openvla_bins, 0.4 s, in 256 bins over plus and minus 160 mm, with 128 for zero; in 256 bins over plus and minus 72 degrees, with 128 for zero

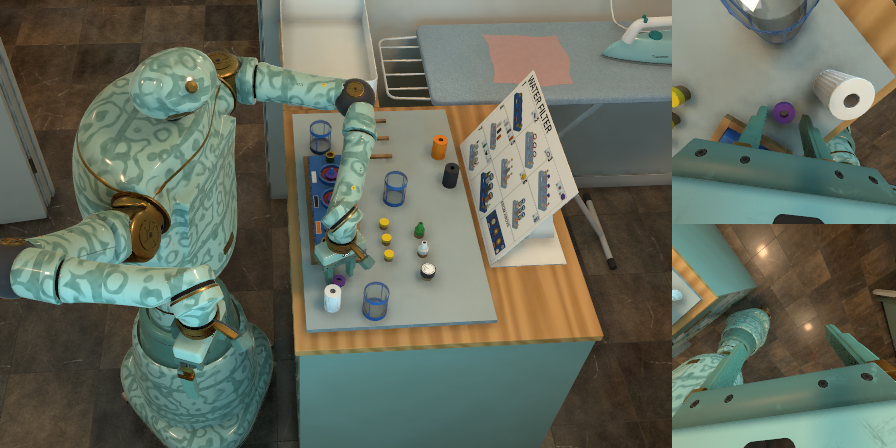R -220 235 1354, -3 65 76, -28 73 -63, 110. L 7 120 1866, -3 64 77, -87 36 -34, 45. Base. Camera 2427, 3 -64 -77

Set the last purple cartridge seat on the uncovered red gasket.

128 128 128 128 128 128 255 129 132 134 128 128 128 104 128 128 128
